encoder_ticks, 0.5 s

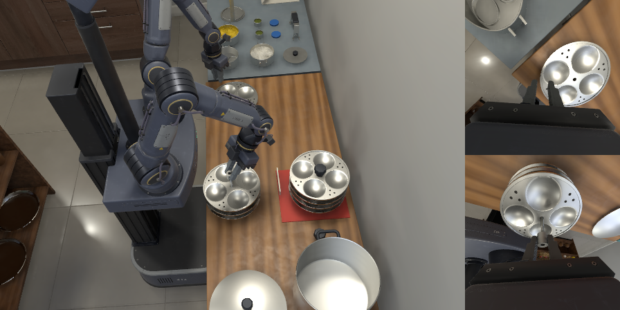R joints -31 30 -20 114 -16 73 -3, 305 -188 162, -44 -23 -87, 46 -89 0, 21. L joints 14 13 -25 134 -18 22 22, 267 354 71, 4 -5 -100, 70 -71 6, 22. Torso joints 547. Base. Camera 364 -916 1276, -4 58 -81, 100 -4 -7
1700,2389,1817,3340,1862,2879,2014,21,2209,2201,1763,3572,1849,2298,2294,22,547,0,0,2048

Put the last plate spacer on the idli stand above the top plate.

1717,2425,1817,3349,1860,2832,2013,0,2209,2201,1763,3572,1849,2298,2294,22,547,0,0,2048
